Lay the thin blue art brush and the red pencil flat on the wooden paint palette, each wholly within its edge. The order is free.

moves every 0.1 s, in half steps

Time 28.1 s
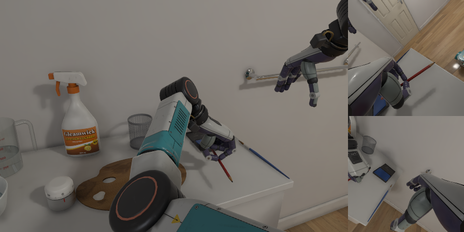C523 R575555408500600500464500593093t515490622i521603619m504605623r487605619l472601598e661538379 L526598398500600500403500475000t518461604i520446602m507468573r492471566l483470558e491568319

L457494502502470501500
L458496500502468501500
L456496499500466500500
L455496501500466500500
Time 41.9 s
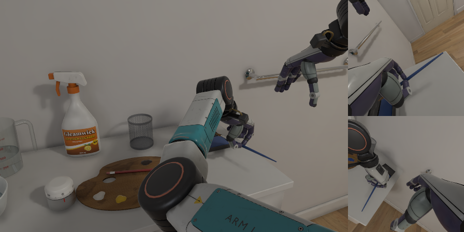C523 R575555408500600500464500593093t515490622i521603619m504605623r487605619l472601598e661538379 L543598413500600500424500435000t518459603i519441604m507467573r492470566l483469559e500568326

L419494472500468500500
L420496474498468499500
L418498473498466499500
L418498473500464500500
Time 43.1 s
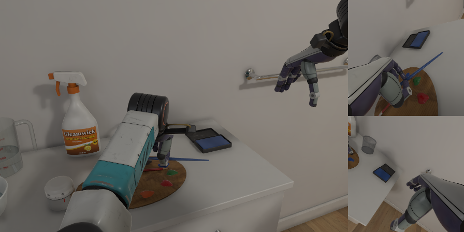C523 R575555408500600500464500593093t515490622i521603619m504605623r487605619l472601598e661538379 L489599397500600500492500400000t518459603i519441604m507467573r492470566l483469559e474568295

L420506474500470500500
L422510475499472502500
L426512476499474502500
L440512479500478500500
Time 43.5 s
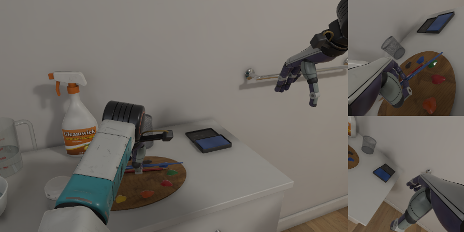C523 R575555408500600500464500593093t515490622i521603619m504605623r487605619l472601598e661538379 L472601391500600500513500401000t518459603i519441604m507467573r492470566l483469559e471568287

L455510484500482500500
L470508489500488500500
L485506495500494500500
L494502498
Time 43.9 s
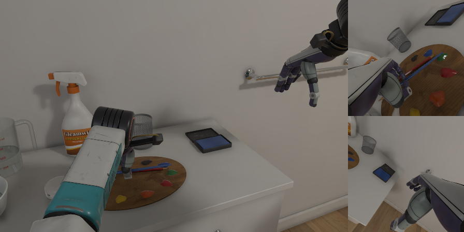C523 R575555408500600500464500593093t515490622i521603619m504605623r487605619l472601598e661538379 L466603390500600500520500402000t518459603i519441604m507467573r492470566l483469559e470568285

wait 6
L501498498
hold
hold
Lt500497497i500502499r499500498
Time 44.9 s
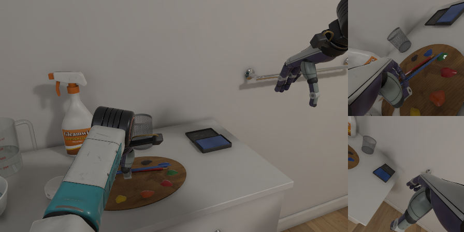C523 R575555408500600500464500593093t515490622i521603619m504605623r487605619l472601598e661538379 L466603389500600500520500402000t518459603i519441604m507467573r492470566l483469559e470568285

L500502500
L500516500
L502530501502502501500
L503530499
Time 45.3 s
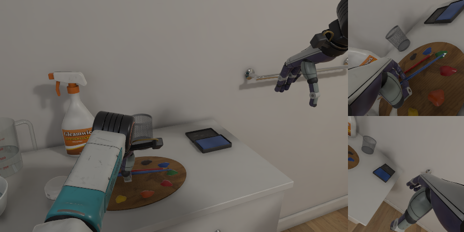C523 R575555408500600500464500593093t515490622i521603619m504605623r487605619l472601598e661538379 L466607390500600500520500402000t518459602i519440604m507467573r492471566l483469558e470569284

L501522498e499502496
L500512500
L500508500
hold
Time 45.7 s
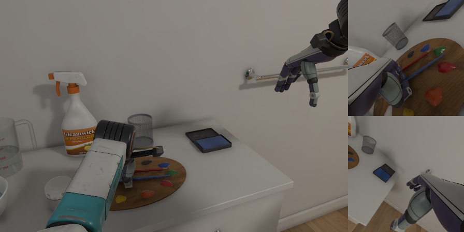C523 R575555408500600500464500593093t515490622i521603619m504605623r487605619l472601598e661538379 L466610390500600500520500402000t518459602i519440604m507467573r492471566l483469558e470570284

Lt500498499r500500499
Lt500499500i500501500
Lt500501500i500499500r499500500l500500499
Lr499500500l499500500
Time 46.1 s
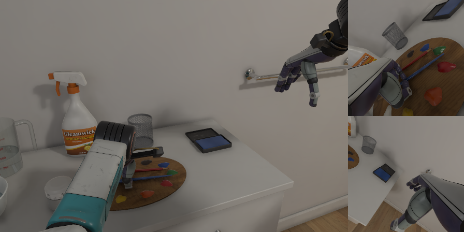C523 R575555408500600500464500593093t515490622i521603619m504605623r487605619l472601598e661538379 L466610390500600500520500402000t517460602i519440604m507467573r492471566l483469558e470570284

Lt500501500i500498500r500500499l500500501
Lt500501500r501500500l501500501
Lt500504500i499496501l501500500
Li499496501
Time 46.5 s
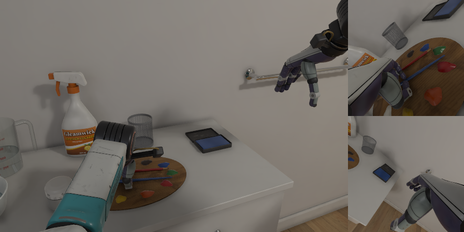C523 R575555408500600500464500593093t515490622i521603619m504605623r487605619l472601598e661538379 L466610390500600500520500402000t517461602i519439604m507467573r492471566l482469558e470570284

Li499496501
Lt500501500i499496501r499500500
hold
hold
hold
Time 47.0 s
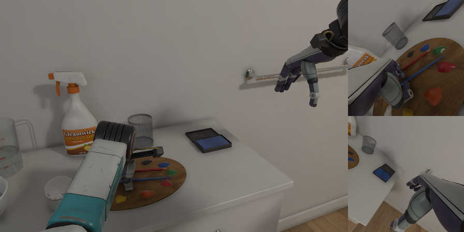C523 R575555408500600500464500593093t515490622i521603619m504605623r487605619l472601598e661538379 L466610390500600500520500402000t517464602i518435604m507467573r492471566l482469558e470570284

L500488500
L501472498t500503501i499497501m500500502r500500501l500500502
L503456497t500508503i499496501m500499507r500500505
L506446494t500511503i499493500m500498506r500500506l500500506
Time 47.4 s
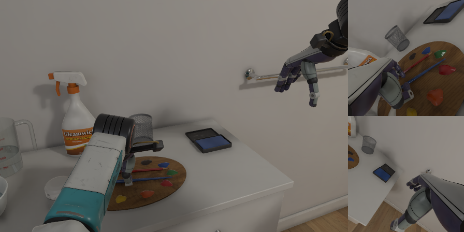C523 R575555408500600500464500593093t515490622i521603619m504605623r487605619l472601598e661538379 L467605389500600500519501402002t518467603i517432605m507467575r492471568l482469559e470568284

L514436486t499512504i499491500m500498506r500500506l501500507
L525428477t499511503m500498505r500498507l500499509
L535430466t499507501m500498507l500499507
L542436460r500499503
